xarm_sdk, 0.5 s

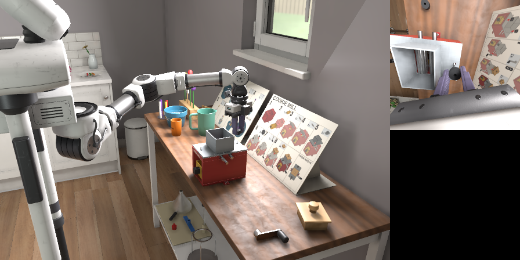R 849 106 189, 0 -2 -100, 95 32 0, 26. Base. Camera 221 -988 716, 34 86 -39, 93 -38 -1
arm.set_servo_cartesian([848.8, 105.7, 188.8, -179.9, 0.9, 108.5])
arm.set_gripper_position(201)
base.move(0.0, 0.0, 0.0)

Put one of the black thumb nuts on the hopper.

arm.set_servo_cartesian([848.5, 104.5, 159.0, -179.3, 0.1, 109.1])
arm.set_gripper_position(0)
base.move(0.1, 0.1, 0.0)
